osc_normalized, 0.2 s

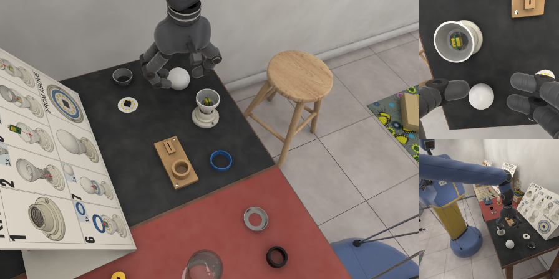R 855 -79 98, 3 -5 -100, 76 64 -1, 50, tips 0 -37 160, 15 36 161, -15 35 161. Camera 639 401 664, 14 -53 -84, -92 -38 9

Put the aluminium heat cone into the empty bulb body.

[0.291, -0.007, -0.036, 0.017, 0.016, 0.000, 0.35, 0.000, 0.000, 0.000, 0.000, 0.000, 0.000, 0.000, 0.000, 0.000]
